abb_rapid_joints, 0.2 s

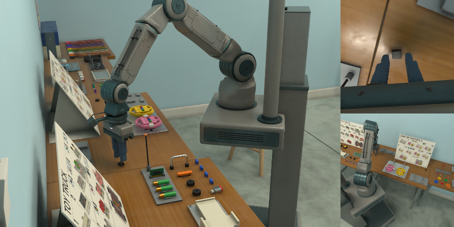R joints -41 45 16 94 -16 44 10, 395 442 35, -1 1 -100, 81 -58 -1, 27. Torso joints 471. Base. Camera -95 1601 674, 24 -90 -37, -97 -25 -3
MoveAbsJ [-41.1,44.7,16.5,93.9,-16.0,43.7,10.4], vmax, fine, tool0;
g_MoveTo 26.8;
Set_torso [470.6];
Set_base [0.0,0.0,0.0];

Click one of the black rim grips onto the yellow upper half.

MoveAbsJ [-41.5,45.9,16.1,94.1,-16.5,42.2,10.6], vmax, fine, tool0;
